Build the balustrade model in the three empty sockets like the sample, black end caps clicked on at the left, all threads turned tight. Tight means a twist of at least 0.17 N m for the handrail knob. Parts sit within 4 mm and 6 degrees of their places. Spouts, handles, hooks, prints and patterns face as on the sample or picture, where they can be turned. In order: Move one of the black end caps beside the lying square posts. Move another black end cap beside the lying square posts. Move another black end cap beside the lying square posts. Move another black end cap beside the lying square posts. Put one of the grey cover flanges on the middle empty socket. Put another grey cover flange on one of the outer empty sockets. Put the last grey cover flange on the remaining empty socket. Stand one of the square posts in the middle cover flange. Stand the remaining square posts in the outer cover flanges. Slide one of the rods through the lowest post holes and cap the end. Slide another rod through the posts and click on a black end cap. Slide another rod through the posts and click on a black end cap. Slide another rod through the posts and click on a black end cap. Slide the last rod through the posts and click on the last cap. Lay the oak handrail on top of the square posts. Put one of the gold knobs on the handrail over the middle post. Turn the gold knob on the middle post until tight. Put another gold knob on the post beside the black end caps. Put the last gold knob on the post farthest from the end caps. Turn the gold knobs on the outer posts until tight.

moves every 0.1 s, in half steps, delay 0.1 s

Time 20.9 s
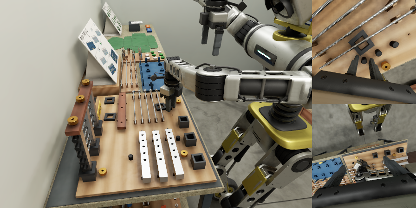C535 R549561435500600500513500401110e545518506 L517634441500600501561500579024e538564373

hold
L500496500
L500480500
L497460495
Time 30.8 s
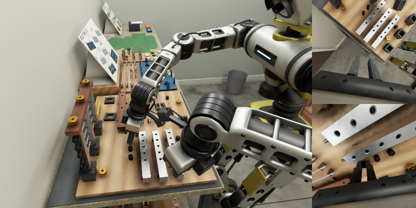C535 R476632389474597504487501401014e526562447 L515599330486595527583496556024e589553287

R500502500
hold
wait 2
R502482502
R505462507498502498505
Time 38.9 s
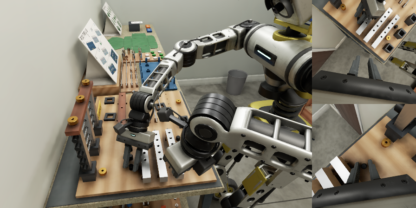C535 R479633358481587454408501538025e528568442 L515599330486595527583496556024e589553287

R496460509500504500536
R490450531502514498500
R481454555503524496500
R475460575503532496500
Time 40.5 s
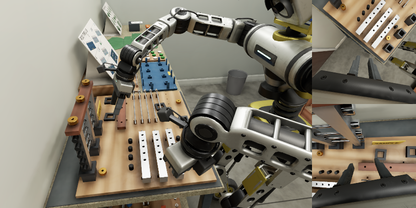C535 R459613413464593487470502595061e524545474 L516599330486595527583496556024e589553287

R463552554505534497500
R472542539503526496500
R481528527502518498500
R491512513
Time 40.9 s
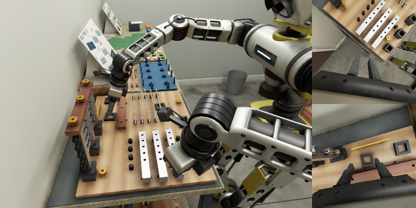C535 R451623425466594497493500600061e523552471 L515599330486595527583496556024e589553287

R497504504
R500500500500500500500
R500500500
R500502500
R500518498
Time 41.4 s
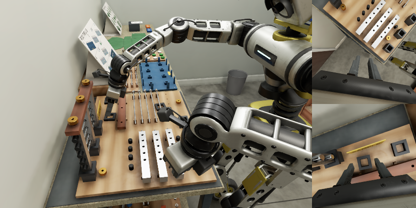C535 R450624426466594499497500600061e523553470 L515599330486595527583496556024e589553287

R500534498
R500542498
R500538500
R500524500
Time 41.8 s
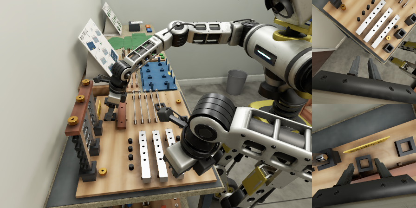C535 R450631426466594499497500600061e522557469 L515599330486595527583496556024e589553287

R500508500
hold
R500498500498500500460
R500500500498500500460
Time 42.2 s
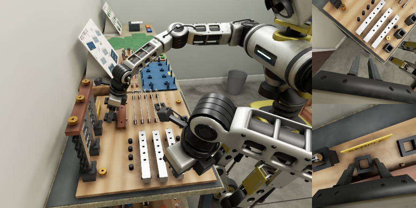C535 R450633426466594499497500600061e522559469 L515599330486595527583496556024e589553287

R500500500500500500460
R500500500500500500490
R500498500500500500490
R500482500500500500490
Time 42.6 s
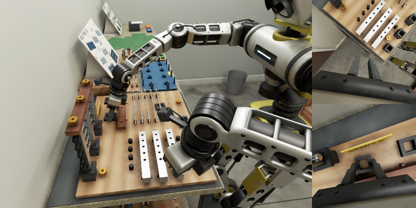C535 R450633426466594499497500600045e522559469 L515599330486595527583496556024e589553287

R505462497
R525450488500498500500
R549454477
R574470465500498500500
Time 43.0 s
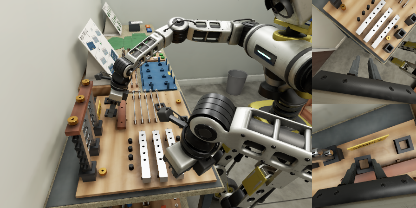C535 R453625424466594499496500600045e523554471 L515599330486595527583496556024e589553287

R590486458500498500500e508450514
R597496453500496498500
R597496453500496498500
R599498454
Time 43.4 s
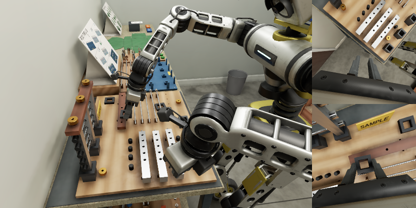C535 R472622416466594498494500600045e524543475 L515599330486595527583496556024e589553287

R599496454500496500500
R597496451
R597496451500496498500
R597498453
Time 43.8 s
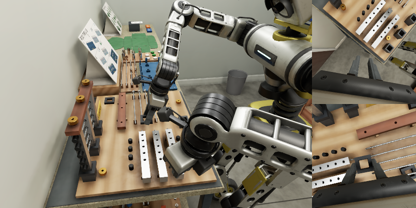C535 R493621406466594497492500600045e525538472 L515599330486595527583496556024e589553287

R597498453500496500500
R597496453e508482449
R597496453500496500500e511482443
R592496455
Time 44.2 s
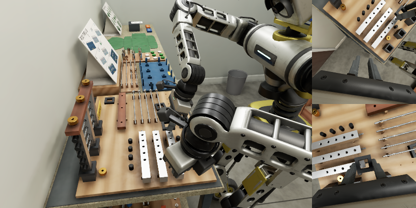C535 R514621396466594496489500599045e526535463 L515599330486595527583496556024e589553287

R585498459500498498500
R565498470500498498500
R543498480
R520500490
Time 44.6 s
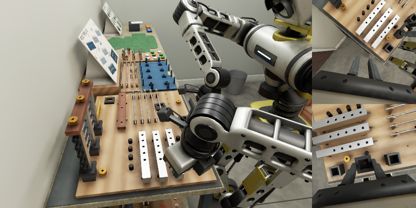C535 R530620389466594496488500599045e529533452 L516599330486595527583496556024e589554287

R507500495
hold
hold
R498510502
R496520501
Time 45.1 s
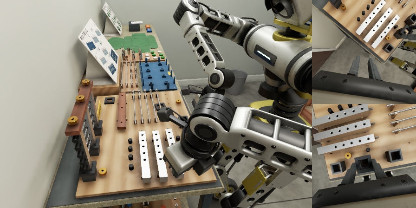C535 R532620388467594496487500599045e529533450 L515599330486595527583496556024e589554287

R498522500
R500518500500500502511
hold
hold
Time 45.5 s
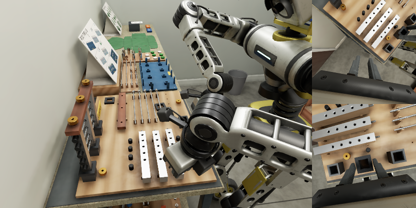C535 R531624388466594496488500599056e529536449 L515599330486595527583496556024e589554287

hold
R498480502500498498500
R496462511500498498504
R484466540501498494500
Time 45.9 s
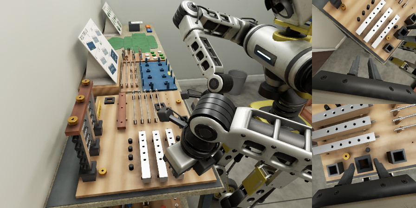C535 R531623388466594496487500599056e529535449 L515599330486595527583496556024e589554287

R474484570502496488500e492484584
R464502593503494484500e492494606
R462512603503494482500e496504613
R461516607504494480500e502512615
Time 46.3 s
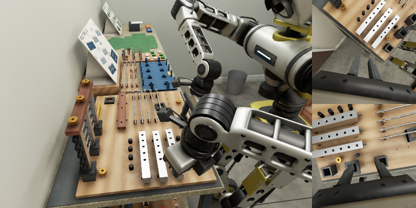C535 R526619401473596496484500599060e527532466 L515599330486595527583496556024e589554287

R462514605503494482500
R463514605503492482500
R463514605503492482500
R462514603503494482500
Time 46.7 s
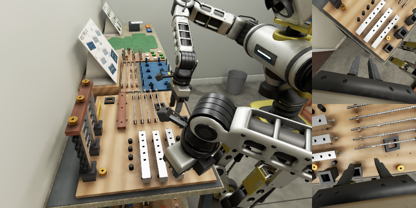C535 R518622424487599497479500598060e529535489 L515599330486595527583496556024e589553287

R463512595503494484500
R472510572504494489500
R482506550503496493500
R491504525
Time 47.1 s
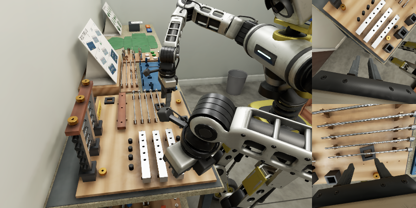C535 R510624443498600499475501597060e534540505 L515599331486595527583496556024e589553287

hold
R500500500500500500500
hold
R500502498e498494491
R498516498
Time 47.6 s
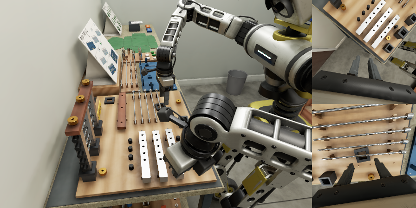C535 R509625446500600500474500597060e535540507 L515599330486595527583496556024e589553287

R499532496500502500500
R500542498
R500538500e491526494
R500524500e496522501
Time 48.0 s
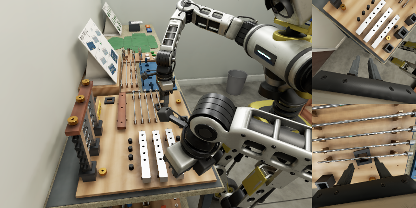C535 R509631446500600500475500597060e534542505 L515599330486595527583496556024e589553287

R500508500500500500500
hold
R500498498500500500460
R500500498500500500460
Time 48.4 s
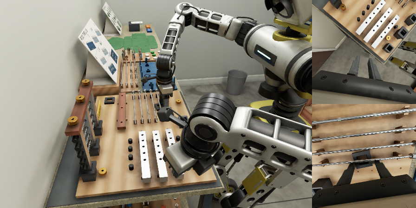C535 R509634446500600500475500597060e533545505 L515599330486595527583496556024e589553287

R500500500500500500460
R500500500500500500490
R500498500500500500490
R506494501500500500490
R512490502
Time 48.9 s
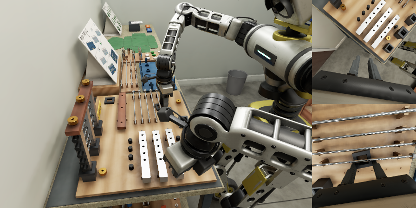C535 R509633445500600500475500597045e533545505 L515599330486595527583496556024e589553287

R520492502
R526494503
R530494504
R530492504
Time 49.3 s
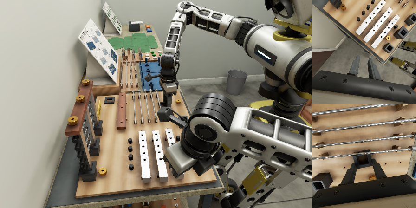C535 R514632446500600500475500597045e534544507 L515599330486595527583496556024e589553287

R526480503
R523464498
R523456474500502500500
R527458444500506498500
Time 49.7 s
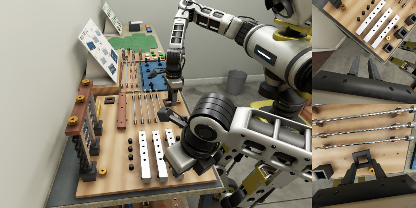C535 R519626446500600500476500597045e536542509 L515599330486595527583496556024e589553287

R532472417502508498500e467474430
R537486401500510500500e461478407
R538494397500512500500
R535496405498510500500
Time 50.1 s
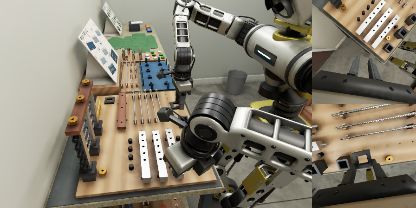C535 R526621428500600501482499598045e531536496 L515599330486595527583496556024e589553287

R529498426498508500500
R520498449
R509498475500502500500
hold
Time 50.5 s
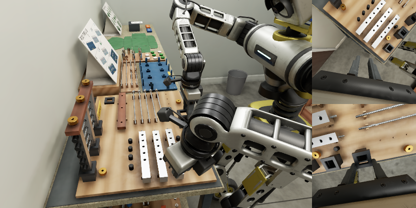C535 R532621414500600500487500599045e526536480 L515599330486595527583496556024e589553287

hold
R500500500
R500502500
R500510500
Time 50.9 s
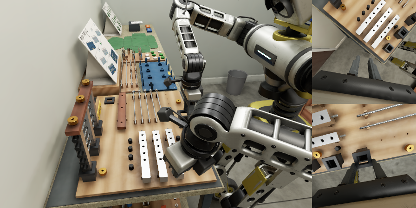C535 R532621414500600500487500599045e526536479 L515599330486595527583496556024e589553287

R500520502
R500522502
R500520500500500500510
hold
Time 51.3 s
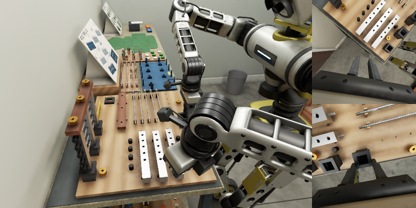C535 R532624414500600500487500599045e526538479 L515599330486595527583496556024e589553287

R500504500
hold
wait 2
R498480502
R491462506500500502505
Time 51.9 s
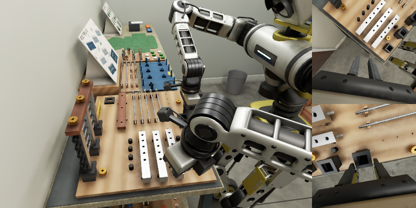C535 R532625414501600500487500599055e525539478 L515599330486595527583496556024e589553287

R464464519499500506500
R435478532498502508500
R410492544498502510500
R401502550500500510500e510504543
